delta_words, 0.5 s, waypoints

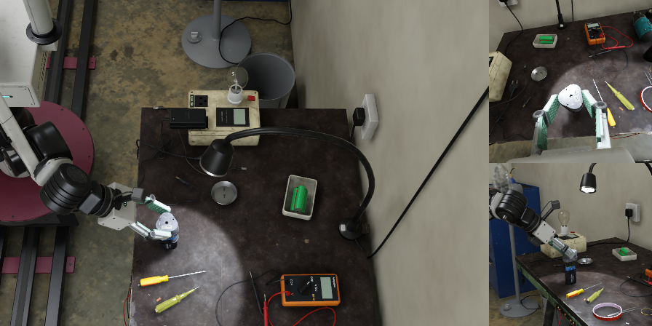R -95 1232 541, 71 71 5, 8 -1 -100, 46. Base. Camera 1345, 6 87 49, 100 -7 0

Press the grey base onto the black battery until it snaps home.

R left 1 down 4 tipaway 0 close 11 B500500500
